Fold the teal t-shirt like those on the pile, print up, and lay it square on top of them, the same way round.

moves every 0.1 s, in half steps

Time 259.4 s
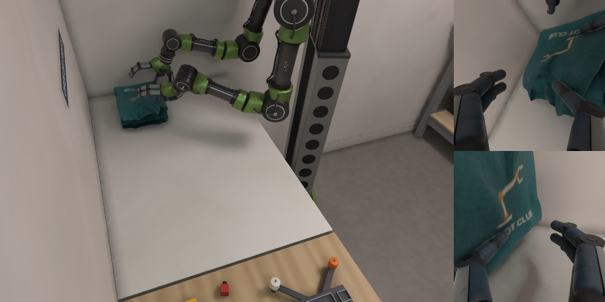C543 R409717592417548474454413485069t500456646i512543647m488542647e529692625 L426711552410540518543571555075t500547645i512454647m488455646e551696521

L502518501
L503520503
L503520503
Rt500488499 L505518503
L507516502
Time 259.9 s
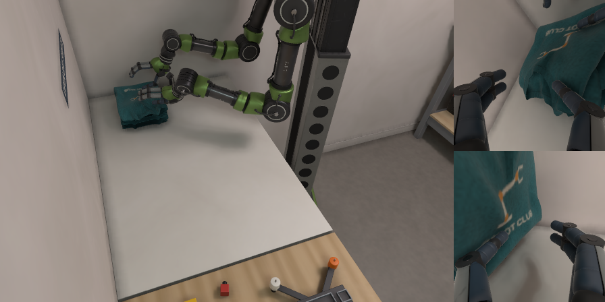C543 R409717592417548474454413485069t500456646i512543647m488542647e529692625 L426714552410540518543571555075t500547645i512454647m488455646e552696521

L509514503
L514512506
L517506507
L517502509
L517500509
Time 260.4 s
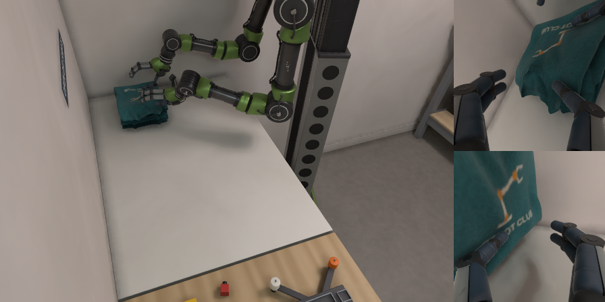C543 R409717592417548474454413485069t500456646i512543647m488542647e529692625 L428716553410540518543571555075t500547645i512454647m488455646e555696521

L515498508
L510496505t500501500
L507490504
L505484503
L504480501
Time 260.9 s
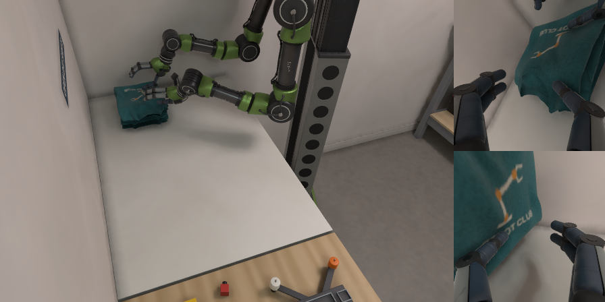C543 R409717592417548474454413485069t500456646i512543647m488542647e529692625 L430715554410540518543571555075t500547645i512454647m488455646e557696520

L504480501
L504480499
L505480496
L505480494
L506482494
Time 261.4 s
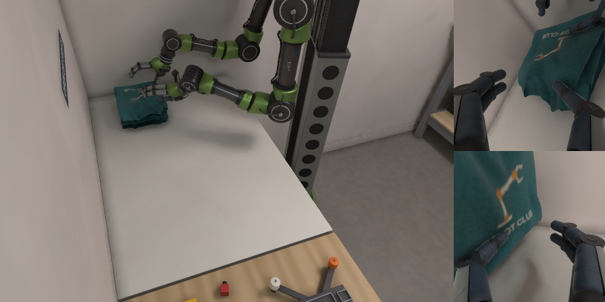C543 R409717592417548474454413485069t500456646i512543647m488542647e529692625 L431712554410540518543571555076t500547645i512454647m488455646e557696520

L506484494
L506486494
L508486491
L508488491
L510490491
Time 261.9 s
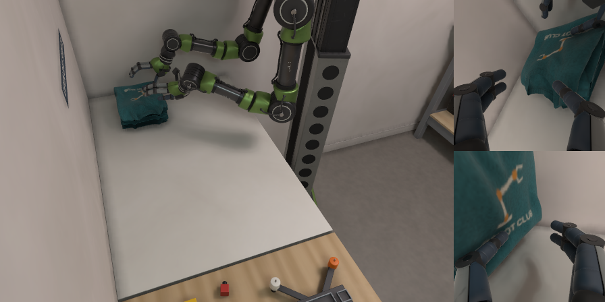C543 R409717592417548474454413485069t500456646i512543647m488542647e529692625 L432709552410540518543571555076t500547645i512454647m488455646e557696520

L512490490
L512492490
L513492488
L513494488
Rt500487499 L515494487
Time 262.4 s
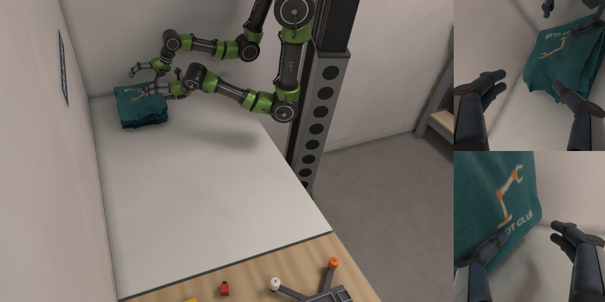C543 R409717592417548474454413485069t500456646i512543647m488542647e529692625 L434707550410540518543571555076t500547645i512454647m488455646e559695520

L514496490
L512498490
hold
L505498496
hold
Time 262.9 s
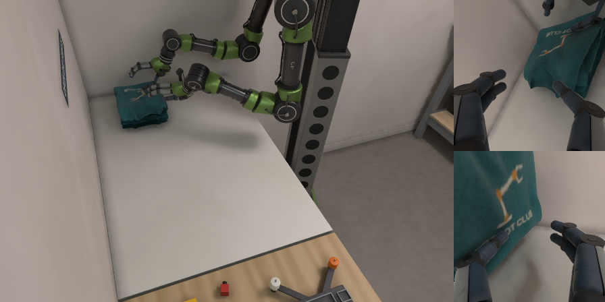C543 R409717592417548474454412485070t500456645i512543647m488542647e529692625 L437707548410540518543571555076t500547645i512454647m488455646e561695520

hold
Rt500488499 L502500499
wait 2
R502506499
R502504499
R504498499
R504492499
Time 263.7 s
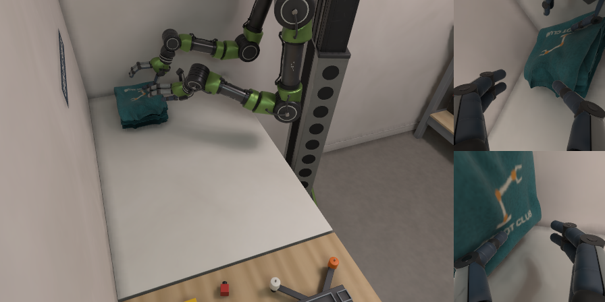C543 R409717592417548474454413485071t500454645i512543647m488542647e529692625 L437707548410540518543571555076t500547645i512454647m488455646e562695520

R504484499
R504476499t500491500
R501474498
R497472497t500497500
R489474491t500501500
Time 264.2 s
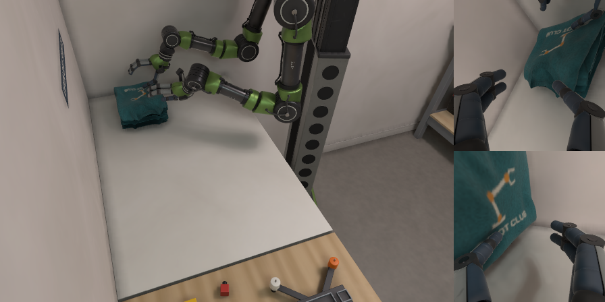C543 R409713592417549474454413485079t500446645i512543647m488542647e528692625 L437707548410540518543571555076t500547645i512454647m488455646e562695520

R479474486t500506500
R471480482t500508500
R466482479t500507500
R467488481t500505500
R467490481
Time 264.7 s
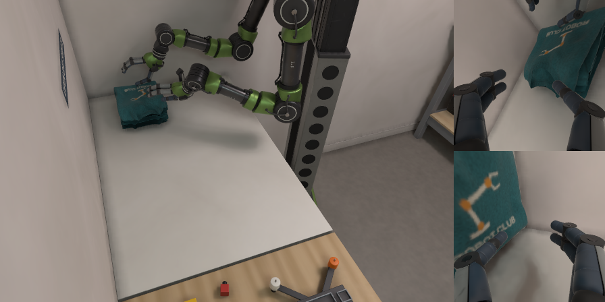C543 R403709588417549474454413485071t500455645i512543647m488542647e522690622 L437707548410540518543571555076t500547645i512454647m488455646e562695520

R468494483
R467494481
R465496481
R465496481
R465498481
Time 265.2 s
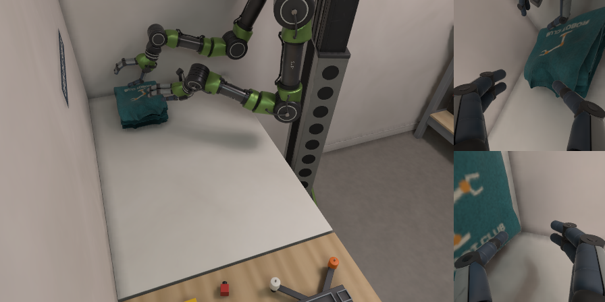C543 R395708584417549474454413485070t500456645i512543647m488542647e515687620 L437707548410540518543571555076t500547645i512454647m488455646e562695520

R465498481
R466498483
R468496485
R471498488
R474500489
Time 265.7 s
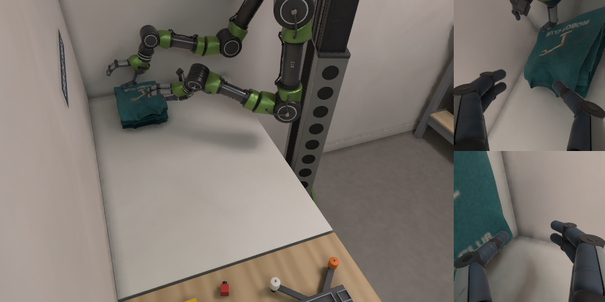C543 R388708581417549474454413485070t500456645i512543647m488542647e508683618 L437707548410540518543571555076t500547645i512454647m488455646e562695520

R476506491
R481512493
R486518496
R489518497
R491514499
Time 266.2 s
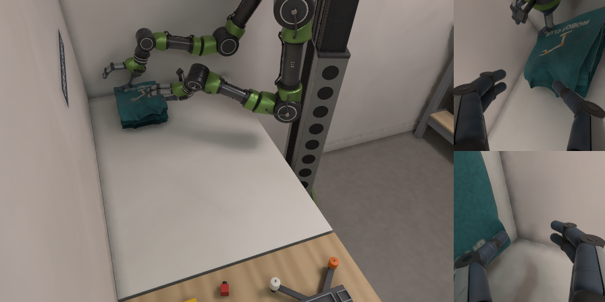C543 R384711579417549474454413485070t500456645i512543647m488542647e505681616 L437707548410540518543571555076t500547645i512454647m488455646e562695520

R496512501
R498510501
R501514502
R502514501
R503514503
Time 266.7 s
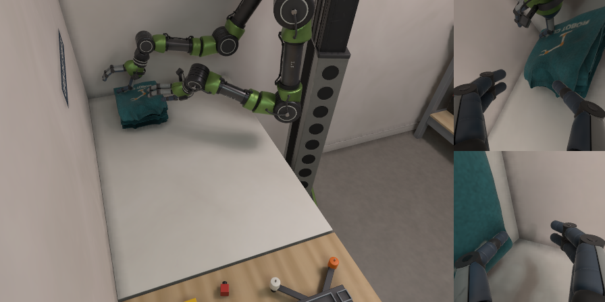C543 R383714580417549474454413485069t500456645i512543647m488542647e504681616 L437707548410540518543571555076t500547645i512454647m488455646e562695520

R501512504
R501510504
R500508506
R500504508
R499502511
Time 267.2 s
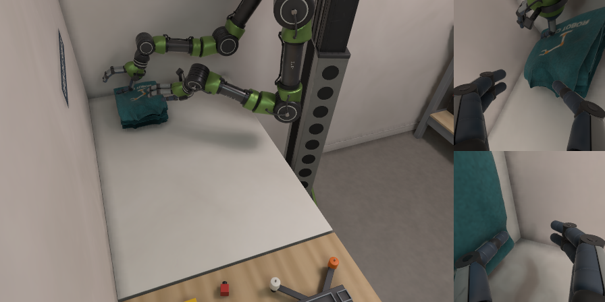C543 R383716581417549474454413485069t500456645i512543647m488542647e504681617 L437707548410540518543571555076t500547645i512454647m488455646e562695520

R497500511
R497500511t500499500
R497500511
R499498511
hold
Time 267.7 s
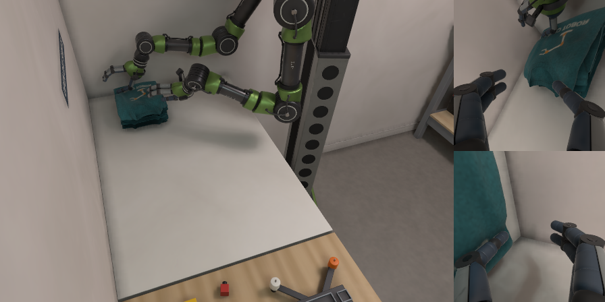C543 R382716582417549474454413485069t500456645i512543647m488542647e504681617 L437707548410540518543571555076t500547645i512454647m488455646e562695520

R500492506
R501488504
R502480501t500498501
R504474501
R506470500t500499500
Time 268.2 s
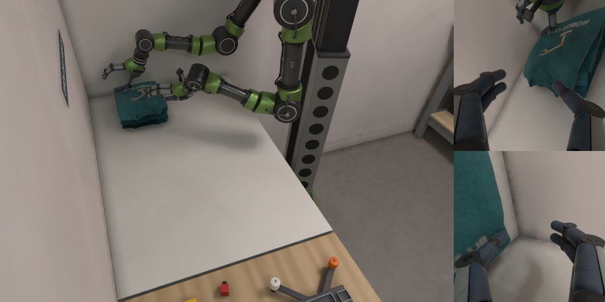C543 R382713583417549474454413485071t500455646i512543647m488542647e504681618 L437707548410540518543571555076t500547645i512454647m488455646e562695520

R508468500t500501500
R510470499
R510474499
R510480499
R508484500
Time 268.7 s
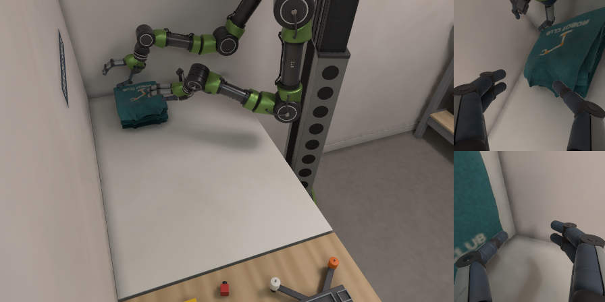C543 R384708583417549474454413485070t500456646i512543647m488542647e504681618 L437707548410540518543571555076t500547645i512454647m488455646e562695520

R506490500
hold
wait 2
R504496501
R509494501 L504498501
R516492504 L508496500
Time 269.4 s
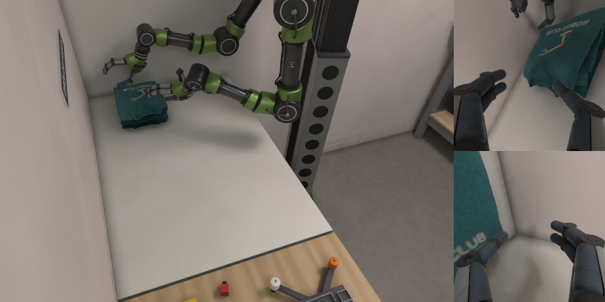C543 R385707583417549474454413485070t500456646i512543647m488542647e505681618 L437707548410540518543571555076t500547645i512454647m488455646e562695520

R525488505499500502500 L512496498
R533486507 L516496497496502501500
R542482508 L520496498492504502500
R551480510499498502500 L524494497487508504500
R559476509499498504500 L528492496483512505500
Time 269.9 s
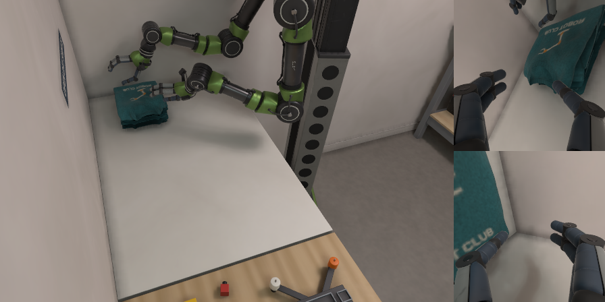C543 R390705584416548473454412486070t500456646i512543647m488542647e511685619 L439706547410540518543573553076t500547645i512454647m488455646e565695520

R564478512 L530492495480514504500
R568478511497500505500 L530494495480514504500
R569482512497500505500 L530492495480514504500
R569486512 L530494495480514504500
R569490512499498504500 L532492494478514505500
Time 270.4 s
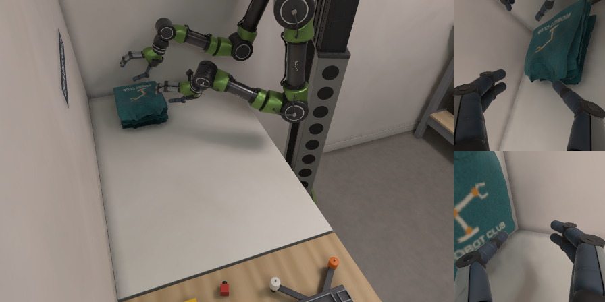C543 R403701586415545472457411487070t500456646i512543647m488542647e522690622 L445705546411540521545580539076t500547645i512454647m488455646e569694519

R569492512499498504500 L530492495479514506500
R569492512497498505500 L530492497479514506500
R569492514497500505500 L530492497481512506500
R571492514 L530492497480512504500
R571492514499500504500 L530492495480514504500
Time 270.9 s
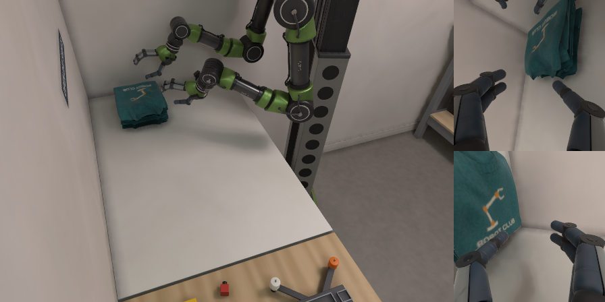C543 R418699589414542471460409487070t500456646i512543647m488542647e535694626 L451703546412540524545587521076t500547645i512454647m488455646e574694518

R571494514499498504500 L532494494478514505500
R571494514499498504500 L532494494478514505500
R571494514 L530492495478514505500
R571494514499500502500 L530492495480514504500
R571494514499500502500 L530492495480514504500
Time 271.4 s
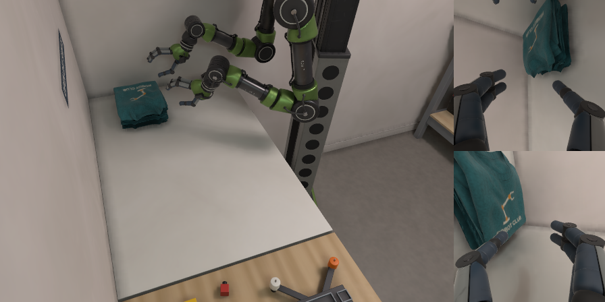C543 R430698591413540470462408487070t500456646i512543647m488542647e548696630 L456702545413541527544590506076t500547645i512454647m488455646e578692517

R571496514 L532492494481514506500
R571496514 L532492494479514506500
R571496514 L530494495481512506500
R567496513 L528494496487508504500
R558498512 L526494496
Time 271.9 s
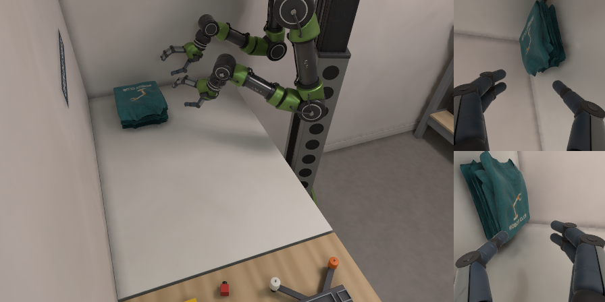C543 R444698594413539470463408488070t500456646i512543647m488542647e562695634 L462701544414542529540591489076t500547645i512454647m488455646e584691516

R549498510 L520494496496502501500
R538500507 L516496497
R529500506 L512498498
R520500504 L508498500
hold
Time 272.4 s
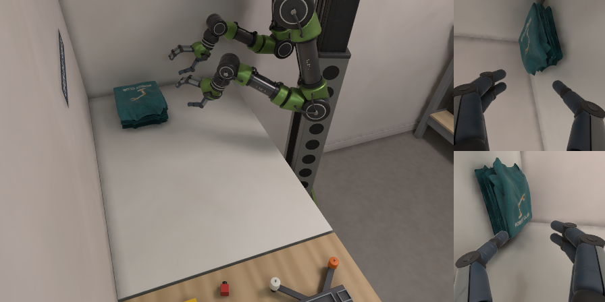C543 R453698595413539470463408488070t500456646i512543647m488542647e569694637 L466700543414542530540591487076t500547645i512454647m488455646e587690515

hold
hold
hold
hold
hold
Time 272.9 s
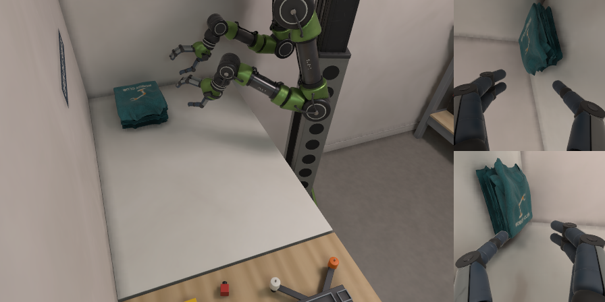C543 R453698596413539470463408488070t500456646i512543647m488542647e570694637 L466700543414542530540591487076t500547645i512454647m488455646e587690515

hold
hold
hold
hold
hold
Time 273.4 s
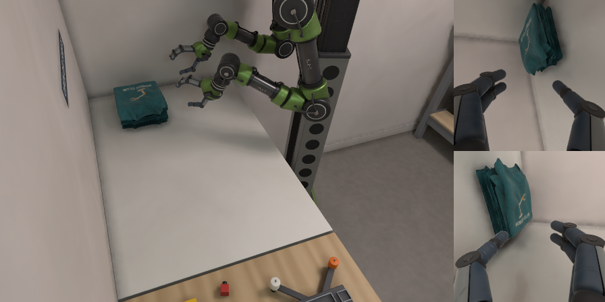C543 R453698596413539470463408488070t500456646i512543647m488542647e570694637 L466700543414542530540591487076t500547645i512454647m488455646e587690515

done
